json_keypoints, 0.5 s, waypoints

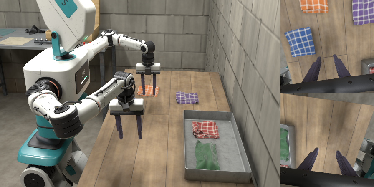R 384 -178 162, 7 14 -99, -100 -2 -7, 66. L 404 359 117, 4 0 -100, 100 4 4, 46. Base. Camera 571 -1337 876, -12 91 -41, 99 13 0
{"right": {"points": [375.8, -194.9, 280.9, 426.6, -176.6, 165.5, 340.9, -178.7, 159.4]}, "left": {"points": [399.7, 359.3, 237.4, 436.8, 360.0, 118.7, 371.2, 357.5, 116.3]}, "base": [0.0, 0.0, 0.000]}

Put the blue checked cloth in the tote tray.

{"right": {"points": [375.9, -194.8, 280.7, 426.8, -176.7, 165.2, 341.0, -178.8, 159.1]}, "left": {"points": [339.7, 413.2, 201.9, 368.8, 413.9, 80.9, 303.1, 411.0, 83.0]}, "base": [-0.1, 0.0, 0.000]}
